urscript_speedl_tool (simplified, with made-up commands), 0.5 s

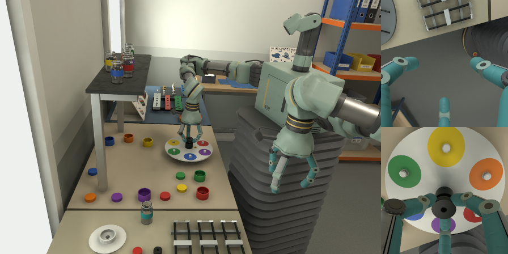R 41 631 1155, -1 100 -1, 81 1 59, 28, tips 0 -22 145, 17 9 145, -21 13 145. L 277 429 599, 0 100 0, -34 0 94, 85, tips 0 50 147, 44 -25 147, -44 -25 147. Base. Camera 1539, 3 44 90, 100 -7 0

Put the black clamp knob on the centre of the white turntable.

right: speedl(in_tool([0.001, 0.003, 0.000, 0.01, 0.03, 2.07]), a=5)
right: rq_move(232)
right: set_thumb([0.000, 0.000, 0.000])
right: set_index([0.000, 0.000, 0.000])
right: set_middle([0.000, 0.000, 0.000])
left: speedl(in_tool([0.000, 0.001, 0.000, 0.00, 0.00, 0.00]), a=5)
left: rq_move(102)
left: set_thumb([0.000, 0.000, 0.000])
left: set_index([0.000, 0.000, 0.000])
left: set_middle([0.000, 0.000, 0.000])
set_base([0.000, 0.000, 0.000])
